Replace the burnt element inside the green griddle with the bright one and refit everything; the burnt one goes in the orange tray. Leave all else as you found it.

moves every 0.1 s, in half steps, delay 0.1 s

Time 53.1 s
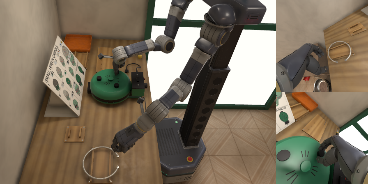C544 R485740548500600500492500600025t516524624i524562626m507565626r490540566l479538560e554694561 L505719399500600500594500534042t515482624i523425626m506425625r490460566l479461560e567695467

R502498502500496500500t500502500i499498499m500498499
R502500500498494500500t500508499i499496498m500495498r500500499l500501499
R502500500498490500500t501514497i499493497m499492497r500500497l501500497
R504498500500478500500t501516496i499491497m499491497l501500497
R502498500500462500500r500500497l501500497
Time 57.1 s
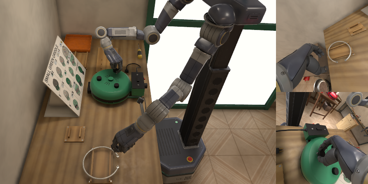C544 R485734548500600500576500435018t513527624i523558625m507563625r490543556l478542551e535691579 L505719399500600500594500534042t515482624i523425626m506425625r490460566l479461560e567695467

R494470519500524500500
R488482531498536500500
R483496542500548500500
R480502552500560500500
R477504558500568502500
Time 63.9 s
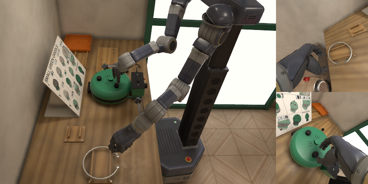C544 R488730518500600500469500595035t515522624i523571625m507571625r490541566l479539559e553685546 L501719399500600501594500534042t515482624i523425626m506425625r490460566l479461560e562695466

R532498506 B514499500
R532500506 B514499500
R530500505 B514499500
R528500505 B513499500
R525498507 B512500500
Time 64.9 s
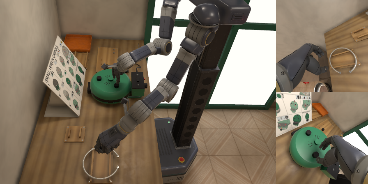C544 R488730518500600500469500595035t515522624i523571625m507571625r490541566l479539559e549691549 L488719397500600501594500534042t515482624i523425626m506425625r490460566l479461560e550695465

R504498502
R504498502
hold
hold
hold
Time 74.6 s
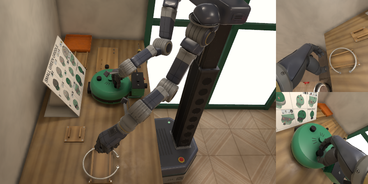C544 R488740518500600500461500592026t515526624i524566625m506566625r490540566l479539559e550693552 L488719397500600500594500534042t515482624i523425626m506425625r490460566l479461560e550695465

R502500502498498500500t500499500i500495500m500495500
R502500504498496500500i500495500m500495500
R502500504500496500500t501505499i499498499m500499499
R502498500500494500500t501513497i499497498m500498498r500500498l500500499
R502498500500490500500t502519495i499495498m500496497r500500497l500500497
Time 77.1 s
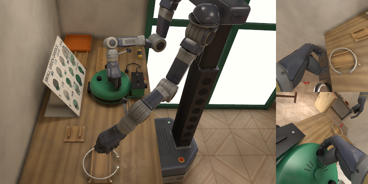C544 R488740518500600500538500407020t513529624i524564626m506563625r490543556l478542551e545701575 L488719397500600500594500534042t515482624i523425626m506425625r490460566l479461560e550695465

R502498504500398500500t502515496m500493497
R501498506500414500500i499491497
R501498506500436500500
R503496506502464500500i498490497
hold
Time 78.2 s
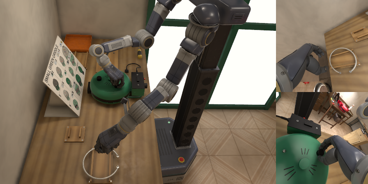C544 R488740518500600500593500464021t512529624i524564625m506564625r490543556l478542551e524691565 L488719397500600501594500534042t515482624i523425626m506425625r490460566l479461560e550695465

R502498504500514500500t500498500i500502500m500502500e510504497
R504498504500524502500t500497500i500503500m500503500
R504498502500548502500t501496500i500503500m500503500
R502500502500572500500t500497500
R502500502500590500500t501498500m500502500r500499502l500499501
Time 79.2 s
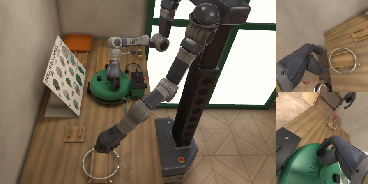C544 R488740519501600501494501400031t514524624i524569626m506570626r490541562l479539556e550703579 L489719397500600501594500534042t515482624i523425626m506425625r490460566l479461560e550695465

R502500500500592500500r500500502
R502500500498586500500l500500502
R502500500498582500500
R504500500500584500500r500499501l501500501
R502500500500586500500
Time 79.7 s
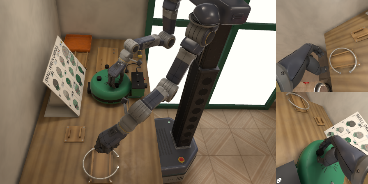C544 R488740518501600500417500444031t515524624i524569626m507570626r490541565l478540559e560705591 L488719397500600500594500534042t515482624i523425626m506425625r490460566l479461560e550695465

R502500502500590500500r500499501
R500498502500598500500r500500501
R500498502500606500500e481490419
R500500502502608500500
R504500502502608500500
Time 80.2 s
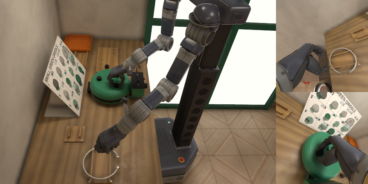C544 R488740518500600499403500525031t515524624i524569626m507570626r490540566l479540559e557704580 L488719397500600500594500534042t515482624i523425626m506425625r490460566l479461560e550695465

R502498504500608500500
R502498502500598498500
R502498502500576498500
R502498504500550500500
R502498504500522500500
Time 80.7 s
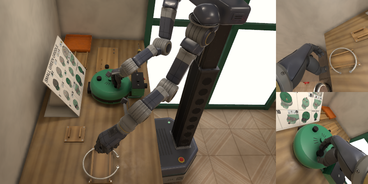C544 R488740518500600500459500591031t515524624i524569626m507570626r490540566l479540559e549694554 L488719397500600500594500534042t515482624i523425626m506425625r490460566l479461560e550695465

hold
hold
R502500502500500500500
hold
hold
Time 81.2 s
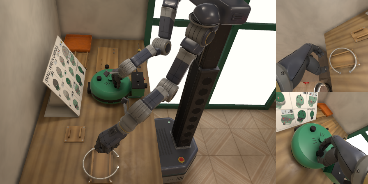C544 R488740518500600500461500592031t515524624i524569626m507570626r490540566l479540559e549693553 L488719397500600500594500534042t515482624i523425626m506425625r490460566l479461560e550695465

Rt500505500i500494500m500494500
hold
R502498502500498500500t500501500i500494499m500494499
Rt500499500i500494500m500494500
R502500502500498500500i500499500m500494500
R502500502498496500500t500504499m500499499
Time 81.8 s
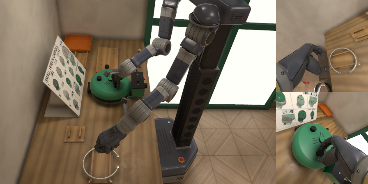C544 R488740518500600500461500592023t515524625i524562626m507562626r490540566l479540559e549693554 L488719397500600500594500534042t515482624i523425626m506425625r490460566l479461560e550695465

R502500500498492500500t501512498i499497499m499498498r500500498l500500499
R502498500500488500500t501517496i499493498m499495497r500500497l500500497
R502498502500478500500t501512497i499494498m500495498r500500497
R502498504500464500500t501512497i499492497m500493497r500500497l501500498
R502498504500444500500t500513497r500500497l501501498
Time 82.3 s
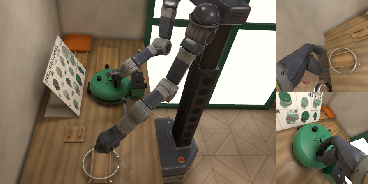C544 R488741518500600500451500587020t515528624i524563626m506562625r490540563l479540557e550695556 L488719397500600501594500534042t515482624i523425626m506425625r490460566l479461560e550695465

R502498502500424500500r500500497l501501498
R502498502498410500500t500514496m500494498r500500497l500500498
R502498502498400500500t500516496i498491498m500493498r500500497l500500498
R502498502500396502500t500517495i498490497m500492497l500500498
R502498502500398502500r500501498l500501498
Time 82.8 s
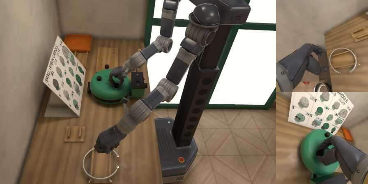C544 R488740518501600500402501520020t515528624i524563626m506561625r491540559l479540553e556704581 L488719397500600501594500534042t515482624i523425626m506425625r490460566l479461560e550695465

R502498502498402500500
R502498502498406500500l500501499
R504498504500412500500r499501499l500501499
R504498504500416500500
R502498504498416498500
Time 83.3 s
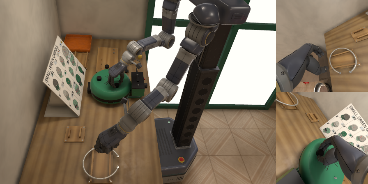C544 R488740518500600501423500436020t515528624i524563626m507562626r490541557l478542551e560705591 L488719397500600501594500534042t515482624i523425626m506425625r490460566l479461560e550695465

R502498504498414498500r500502499
R502498504500414500500e467496450
R502498504500408498500
R504498504500400498500
R502498504500396498500
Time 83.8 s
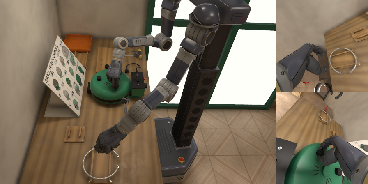C544 R488740518499600501488501401019t515528624i524563626m507562626r490543556l478542551e553704581 L489719397500600500594500534042t515482624i523425626m506425625r490460566l479461560e550695465

R502498504500394498500
R502498504500394498500
R502498504500396498500
R501496506500414498500
R501496506500436498500
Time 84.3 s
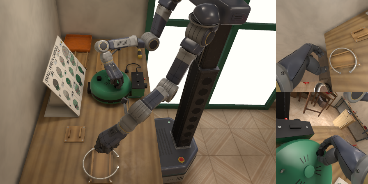C544 R488740518500600500578500437019t515528624i524563625m507562625r490543556l478542551e531695568 L488719397500600500594500534042t515482624i523425626m506425625r490460566l479461560e550695465

R501498506500464500500
hold
R502496504502498500500
hold
hold
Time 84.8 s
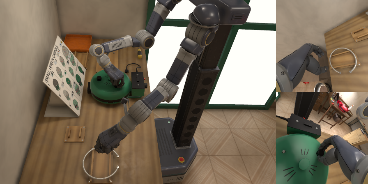C544 R488740518500600500593500464019t513528624i524563625m507562626r490543556l478542551e524691565 L489719397500600500594500534042t515482624i523425626m506425625r490460566l479461560e550695465

R502498504500504500500t503513496i499491497
R502498504500508502500t501506499i499496499m500496499
R502498504500516502500t500499500i500501500m500501500
R502498504500528500500t500498500i500502500m500502500
R500498504500552500500t501497500i500503500m500503500
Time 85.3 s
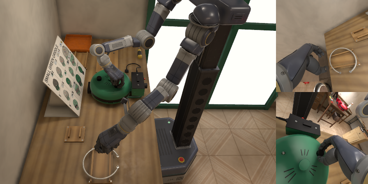C544 R488740518500600500590500457022t513527624i524564626m507564626r490543556l478542551e527692566 L489719397500600501594500534042t515482624i523425626m506425625r490460566l479461560e550695465

R500498502500576500500t501496500i500504500m500503500e554530518
R502500502500592500500t501497500i500505500m500505499r500498504l500498502
R504500502500602500500t501499500l500499502
R502498502500606500500r500498507l501498505
R502498502500606500500m499500500l500499503
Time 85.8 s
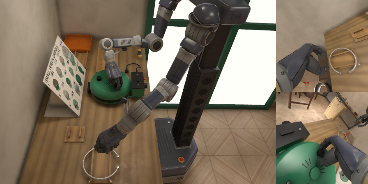C544 R488740518500600501540500408032t514523624i524569625m507570625r490541559l478541552e542700573 L488719397500600501594500534042t515482624i523425626m506425625r490460566l479461560e550695465

R502500502500602502500i499500500r500500504l501498503
R502500502500596502500m500499500r500500502l501499503
R502498500498590500500r500500502
R502498500498584500500l500500502
R502500500500582500500r500500501
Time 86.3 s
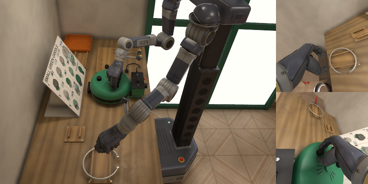C544 R488740518500600500442501418032t514523624i523570625m506570625r490541565l479539558e560705590 L489719397500600501594500534042t515482624i523425626m506425625r490460566l479461560e550695465

R502500502500584500500l500500501
R502500502500586500500
R502500502500592500500
R500498502500600500500
R500498502500606500500e481488417
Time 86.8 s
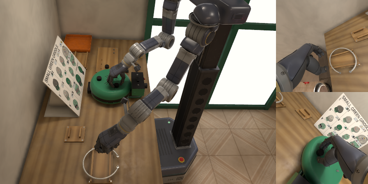C544 R488740518501600500402501479032t514523624i523570625m507570625r490541566l479539559e559704588 L488719397500600500594500534042t515482624i523425626m506425625r490460566l479461560e550695465

R500498502500608500500
R502500500500608500500
R502500502502608500500
R502498502502594498500
R502498504500572498500
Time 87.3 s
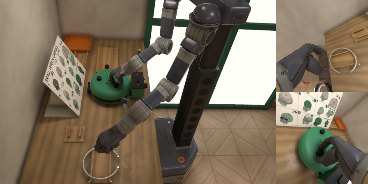C544 R488740518500600500431500572032t514523624i523570625m507570625r490541566l479539559e553698563 L488719397500600500594500534042t515482624i523425626m506425625r490460566l479461560e550695465

R502498504500544500500
R504498504500518500500
hold
R502500502
hold
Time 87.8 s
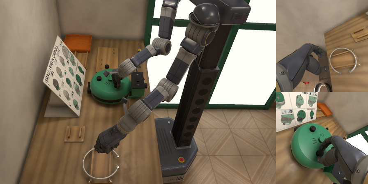C544 R488740518500600500462500592032t514523624i523570625m507570625r490541566l479539559e549693553 L488719397500600500594500534042t515482624i523425626m506425625r490460566l479461560e550695465

hold
hold
Rt501504500i500495500m500495500
R502498502500498500500
Rt501504500i500495500m500495500
Rt500499500i500495500m500495500
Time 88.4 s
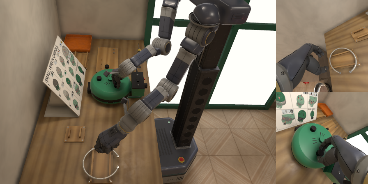C544 R488740518500600500461500592024t515526624i523565626m507565625r490541566l479539559e549693553 L488719397500600500594500534042t515482624i523425626m506425625r490460566l479461560e550695465

R502500504500498500500i500495500m500495500
R502500504498496500500t500503499i500498499m500499499
R502498502498494502500t501511498i500497499m500498499r500500499l500501499
R502498500500488502500t502518496i499495498m499496498r500500497l501500497
R502498502500476500500t501519495i499493498m499493497l501500497 L502498502
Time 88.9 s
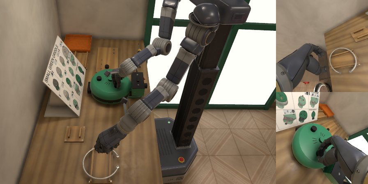C544 R488740518500600500456500590021t515527624i524563625m506563625r490541565l479539558e550694555 L488719397500600500594500534042t515482624i523425626m506425625r490460566l479461560e550695465

R502498502500462500500i499491497m499492497r500500497l501500497
R500498504500444500500m500492497r500500497l500500498
R500498504500426500500l500500498
R502498504500410500500r500500497l500501498
R502498504500400500500
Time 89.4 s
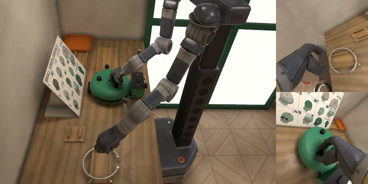C544 R488740518500600500417500556020t515528624i524563625m506562625r490540561l479539554e553700566 L488719397500600501594500534042t515482624i523425626m506425625r490460566l479461560e550695465

R502498502498396500500r500501497l500501498
R502498502498396500500
R502498502498402500500
R502498504498408500500m500493497r499501498l500501499
R502498504498412500500
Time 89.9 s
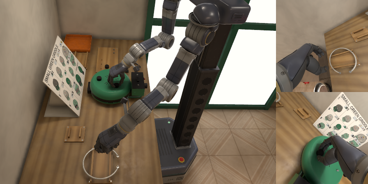C544 R488740518501600500410501456020t516528624i524563625m506562625r490541557l479541552e560704590 L488719397500600501594500534042t515482624i523425626m506425625r490460566l479461560e550695465

R502498504500414502500
R502498504498416500500
R502498504498416498500
R502498504500414500500i498489497r500501499l500501500e468496448
R502498504500406500500
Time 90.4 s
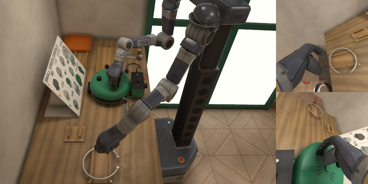C544 R488740518500600501462501407020t516529624i524564625m507563625r490542556l478541551e558704588 L488719397500600500594500534042t515482624i523425626m506425625r490460566l479461560e550695465

R502498502498398498500
R502498504500396498500
R502498504500396498500
R502498504500396498500
R502496504500396500500
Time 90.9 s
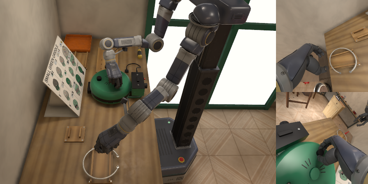C544 R488740518500600500555500417019t515529624i524563625m507563625r490543556l478542551e540699572 L488719397500600500594500534042t515482624i523425626m506425625r490460566l479461560e550695465

R502496504500414500500
R502496504500436500500
R502496504500464500500
R501498506500488500500
hold
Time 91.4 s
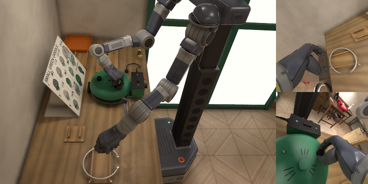C544 R488740518500600500593500464019t514529624i524563625m507563625r490543556l478542551e525690565 L488719397500600501594500534042t515482624i523425626m506425625r490460566l479461560e550695465

Rt504515496
Rt504513497i498491497
Rt502506499i499496499m500497499
R502498504500506500500t500499500i500501500m500501500
R502498504500514500500t500498500i500502500m500502500
R502498504500524502500t500497500i500503500m500503500
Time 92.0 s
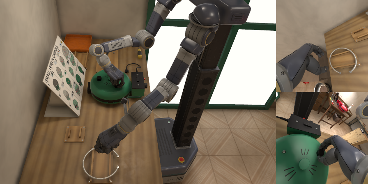C544 R488740518501600500592499460023t513527624i524565626m506566626r490543556l478542551e525691565 L488719397500600501594500534042t515482624i523425626m506425625r490460566l479461560e550695465

R502498502500548502500t500496500i500504500m500503500
R502500500500572500500t500498500
R502500500500590500500
R502498502500602500500t501500500i500502500m500502500r500499502l500499501
R504498502500606500500l500500503
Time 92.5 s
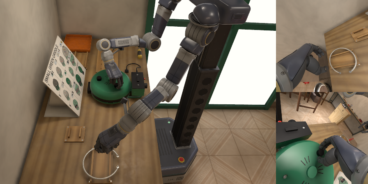C544 R488740518500600501552500415030t513524624i524569626m507568626r490543556l478542551e536697570 L488719397500600501594500534042t515482624i523425626m506425625r490460566l479461560e550695465

R502500502500606500500t501500500r500498506l501498505
R502500502500602502500m500500499r500499504l501497504
R502498502500596502500t501500500l501498504
R502498502498590500500r500500502l501499503
R502500500498586500500r500500502
